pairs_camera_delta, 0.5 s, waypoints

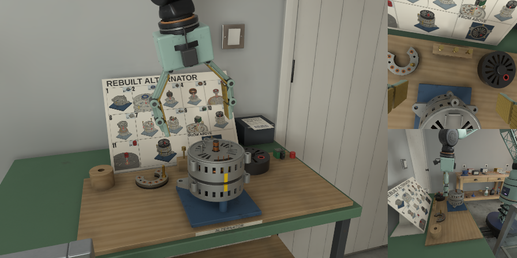R 11 -16 811, 18 86 47, 95 -27 14, 155. Camera 470, -2 -93 -36

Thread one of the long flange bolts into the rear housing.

position x=-29 y=+5 z=+68 rotation rx=-9.2 ry=-35.9 rz=-11.4
